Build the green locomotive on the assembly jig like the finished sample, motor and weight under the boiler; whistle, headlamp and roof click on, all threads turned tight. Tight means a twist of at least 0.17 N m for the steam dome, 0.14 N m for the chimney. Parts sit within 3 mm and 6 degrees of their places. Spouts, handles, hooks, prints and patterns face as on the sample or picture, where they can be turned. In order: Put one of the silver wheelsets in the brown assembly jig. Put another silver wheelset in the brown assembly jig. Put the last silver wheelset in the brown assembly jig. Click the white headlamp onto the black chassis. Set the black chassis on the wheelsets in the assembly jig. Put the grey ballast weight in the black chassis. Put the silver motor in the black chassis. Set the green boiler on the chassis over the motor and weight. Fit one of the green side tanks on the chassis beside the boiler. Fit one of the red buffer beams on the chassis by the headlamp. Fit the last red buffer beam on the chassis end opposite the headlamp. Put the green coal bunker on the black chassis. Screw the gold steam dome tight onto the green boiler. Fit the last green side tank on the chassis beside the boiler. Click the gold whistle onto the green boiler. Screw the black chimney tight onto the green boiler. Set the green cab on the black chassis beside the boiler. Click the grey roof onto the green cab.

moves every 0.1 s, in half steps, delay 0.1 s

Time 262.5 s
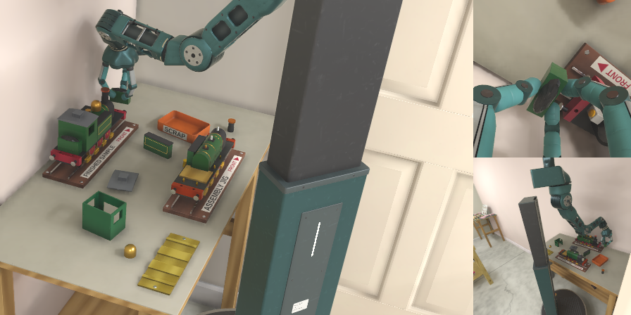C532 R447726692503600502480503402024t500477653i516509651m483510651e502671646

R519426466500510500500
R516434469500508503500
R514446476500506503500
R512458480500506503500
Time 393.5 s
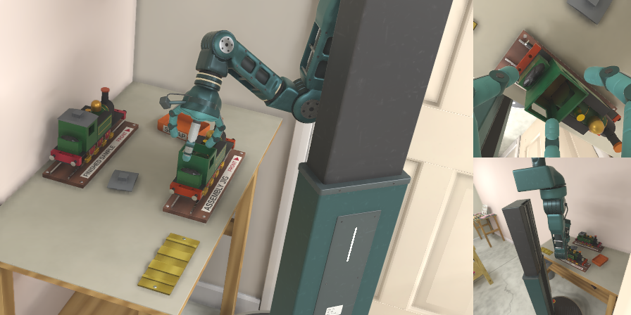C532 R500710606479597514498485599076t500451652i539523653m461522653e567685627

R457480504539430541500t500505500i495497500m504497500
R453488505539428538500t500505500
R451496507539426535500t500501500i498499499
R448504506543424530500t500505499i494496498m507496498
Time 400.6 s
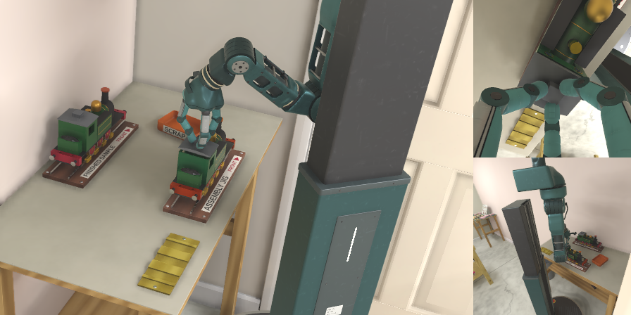C532 R506712611501600499596499471019t500485652i516509652m483510653e575686629

R500510500i482491490m519491490
R501508502i482491490m518491490
Ri482492491m518491490
Ri482492491m519491490
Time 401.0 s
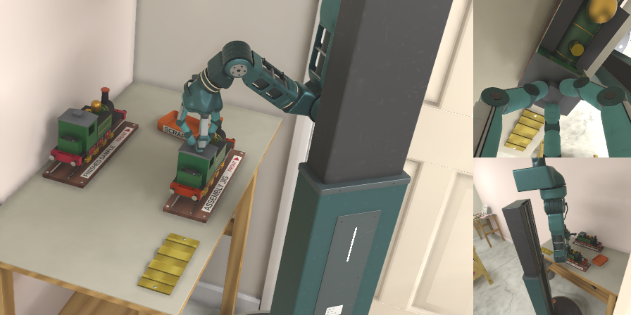C532 R506713611501600499596499471019t500485652i516509652m483510653e576686629

R500504500i482492491m519491491
Ri482492491m519491491
Ri482492491m519491491
R500506500i482492491m519491490
R501508502i482492491m519491490
R503512500i482492491m519491490
R503516500i482492491m519491491
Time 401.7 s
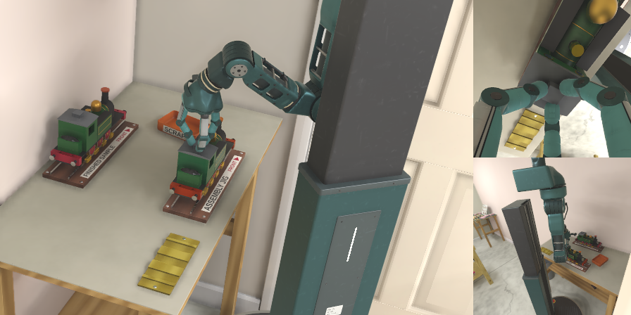C532 R506713611501600499596499471019t500485652i516509652m483510653e576686630

R506520501i482492491m519491491
R506524501
R506528501
R507530502
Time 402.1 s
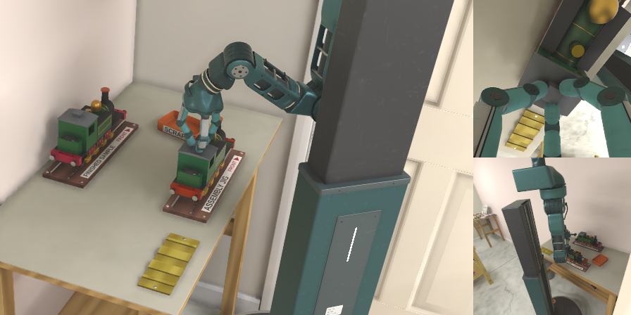C532 R506714611500600498596500471019t500485652i516509652m483510653e577686630

R508530504
hold
R505524503502498496500
R505514503
R503508503
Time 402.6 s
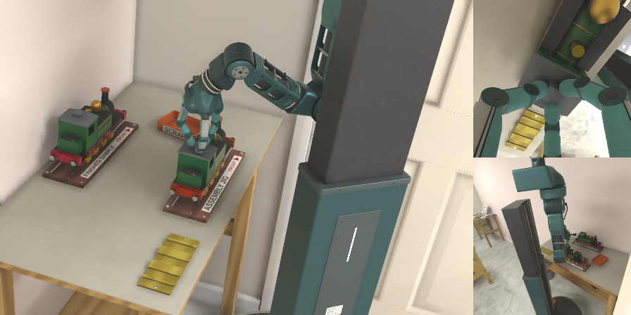C532 R506714611500600499596500472019t500485652i516509651m483510652e577686630

R501502502
R500500500
hold
hold
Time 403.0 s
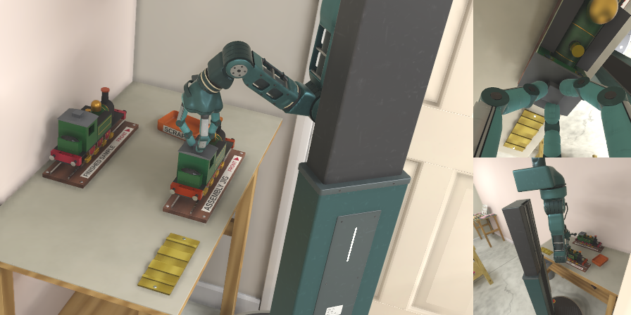C532 R506714611501600499596499472019t500485652i516509652m483510653e576686630

R503502500
R504502499
hold
hold
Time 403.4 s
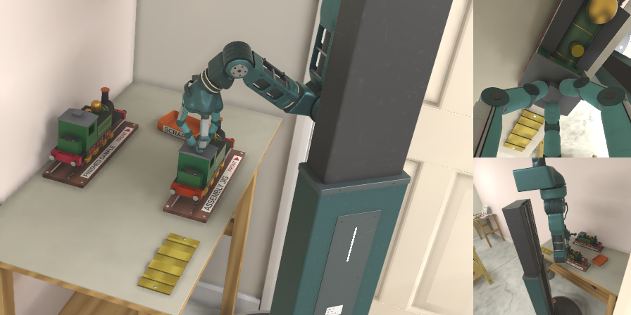C532 R506714611501600499596499472019t500485652i516509652m483510653e576686630

hold
Rt500506497i491495496m509495496
R503500500t500499500i499500500m501500500
Ri501500500m499500500
Rt500499500i501501500m499501500
Rt500498500i502501500m498501500
Rt500498500i502501500m498501500
Rt500491500i507504500m493504500
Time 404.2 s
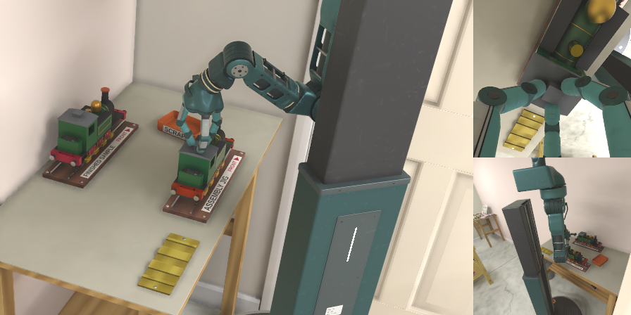C532 R506714611501600499596499472024t500482653i519511653m481511653e576686630

Ri508505500
Ri508504499m493504499
Ri503502500
Ri499499500m500500499
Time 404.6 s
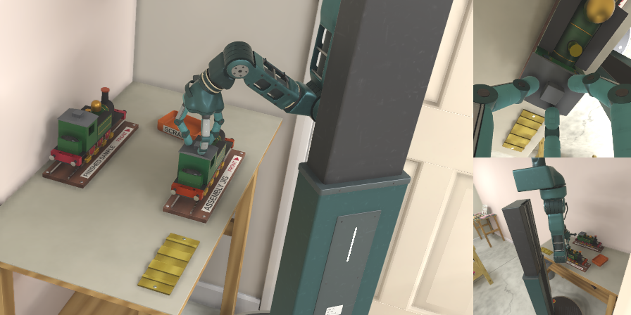C532 R506714611501600499596499472041t500474653i526515652m474515652e577686630

R499498498i496498500m503498500
R499496498
R500496500i498499500
R500490500
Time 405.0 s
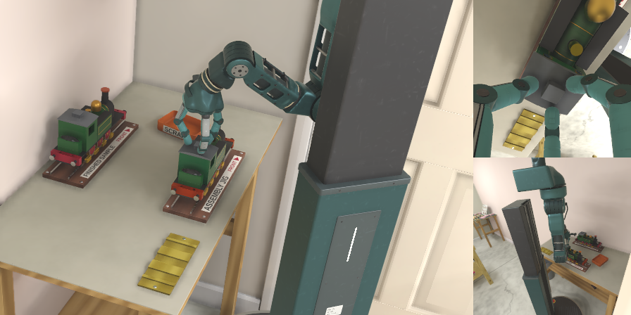C532 R506713611501600499596499472037t500474653i523513652m477513652e576686630

R500480500
R494462492501496502500
R488448479504492502500
R479436462503488503500
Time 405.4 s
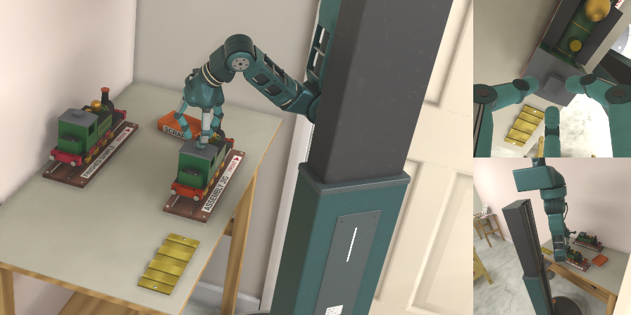C532 R505706609500600500597500474036t500474653i523513652m477513652e571686627

R472434448501484504500
R470438442500484503500
R473446442498486501500
R476454449498488501500
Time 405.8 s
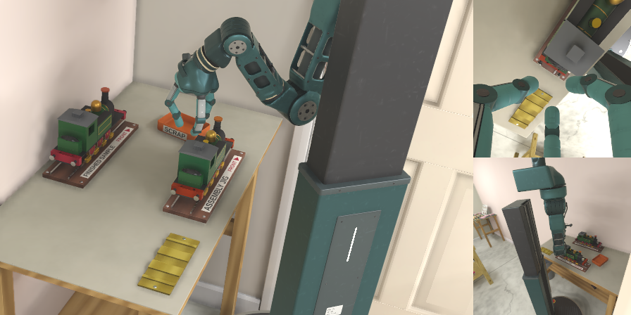C532 R499693598498600500599502485036t500474653i523513652m477513652e558683619

R481462458497490503500
R486470467497492503500
R491478476
R493486485
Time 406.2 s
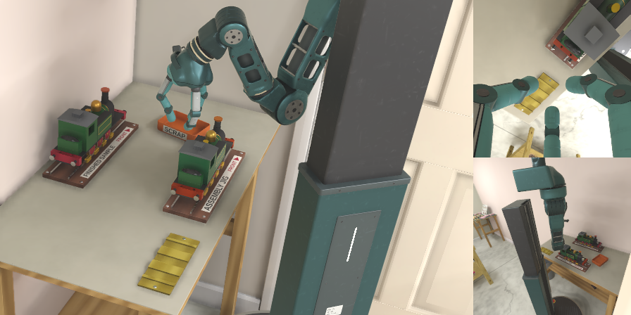C532 R496687591496600499599504490036t500474653i523513652m477513652e551680613

R496494493500498500500
hold
hold
hold
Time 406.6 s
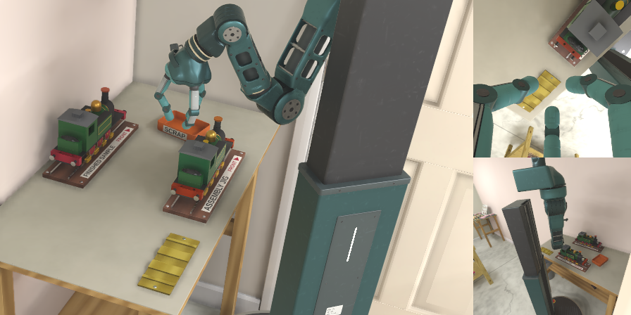C532 R496686590496600499600504491036t500474653i523513652m477513652e550680612

hold
hold
hold
hold
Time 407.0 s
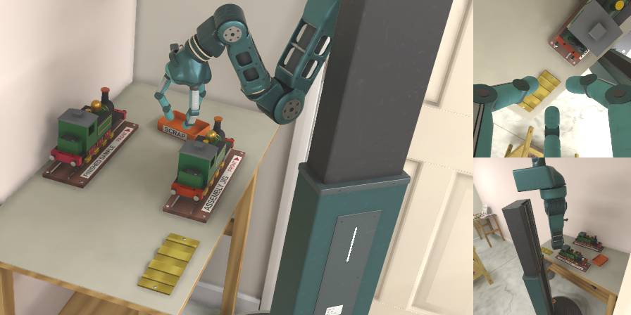C532 R496686590496600499600504491036t500474653i523513652m477513652e550680612

hold
hold
hold
hold
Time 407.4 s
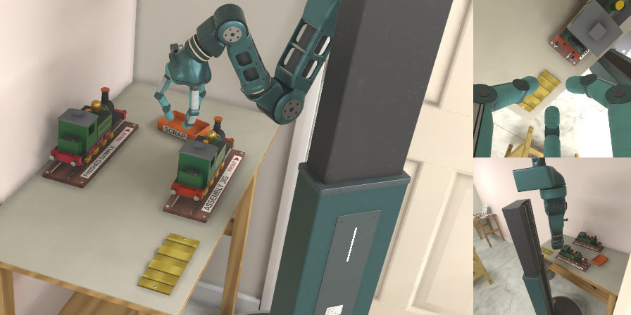C532 R496686590496600499600504491036t500474653i523513652m477513652e550680612

done
